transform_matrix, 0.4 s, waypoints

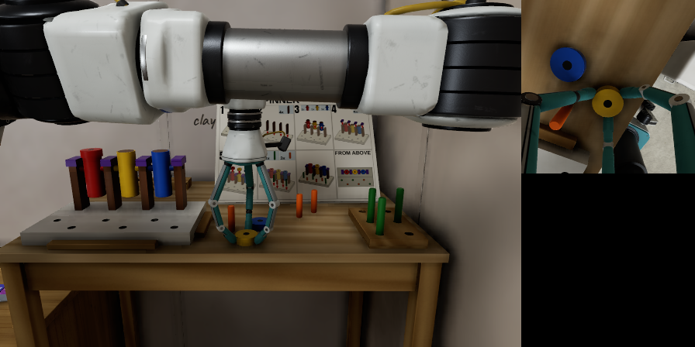R 309 -356 14, 0 0 -100, -100 0 0, 38, tips 0 -26 199, 22 12 199, -22 13 199. Camera -298 -439 287, 97 9 -24, 9 -100 -1
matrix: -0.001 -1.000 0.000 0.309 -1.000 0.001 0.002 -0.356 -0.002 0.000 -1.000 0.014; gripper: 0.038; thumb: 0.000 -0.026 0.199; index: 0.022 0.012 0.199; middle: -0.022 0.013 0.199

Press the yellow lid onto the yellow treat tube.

matrix: -0.001 -1.000 0.000 0.309 -1.000 0.001 0.002 -0.355 -0.002 0.000 -1.000 0.017; gripper: 0.022; thumb: 0.000 -0.006 0.193; index: -0.003 -0.001 0.189; middle: 0.004 -0.003 0.189
